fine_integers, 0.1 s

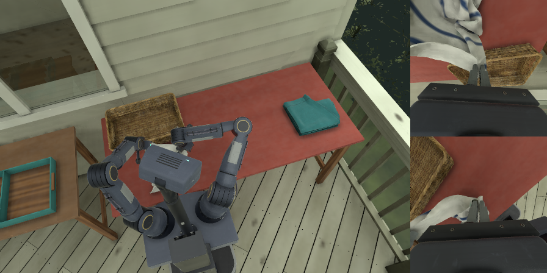R 399 -94 1055, 24 -9 -97, -66 -75 -9, 4. L 476 118 1055, 41 -14 -90, 30 95 -2, 4. Base. Camera -389 -88 2403, 52 -8 -85, -26 -96 -7
39912,-9426,105529,-29060,11151,-4040,410,47622,11767,105495,4078,26673,-1141,442,0,0,0

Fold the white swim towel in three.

40524,-9850,107654,-29552,9281,-4814,0,46994,11701,107627,3259,26657,-922,0,0,3,0
